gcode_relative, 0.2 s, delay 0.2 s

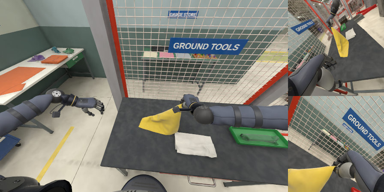R 537 -202 1114, 37 -1 -93, 93 -4 37, 0, tips 14 49 123, 23 54 127, 3 45 124, -12 47 122, -28 49 109. L 454 331 1073, 6 -16 -99, -32 93 -17, 40, tips 15 -19 125, 21 -74 126, 4 -74 125, -13 -75 121, -27 -77 109. Base. Head 5 45. Camera 131 7 1579, 70 6 -71, 9 -100 0

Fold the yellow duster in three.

T2 G91 G1 X0.0 Y0.0 Z0.0 A0.0 B0.0 C0.0 S40.0
